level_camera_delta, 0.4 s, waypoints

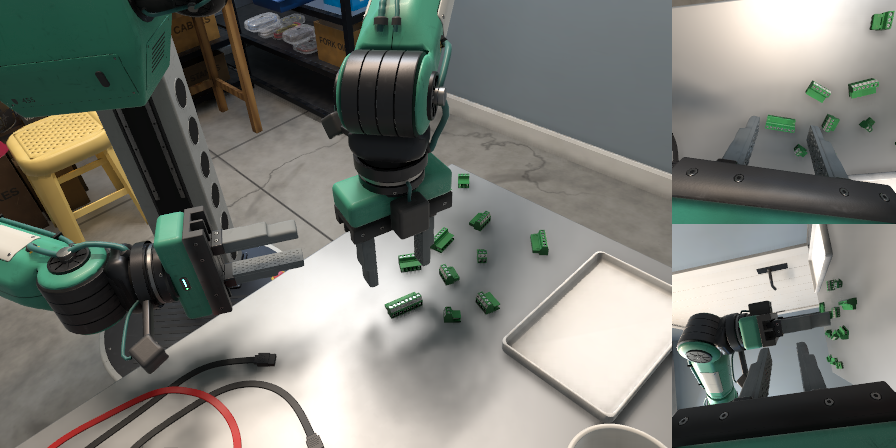R -91 355 392, 98 0 18, 0 100 1, 29. L 19 414 412, 0 100 1, 92 0 40, 55. Camera 473, -8 64 76, 99 12 0

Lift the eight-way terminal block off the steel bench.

R499500501 L500504500
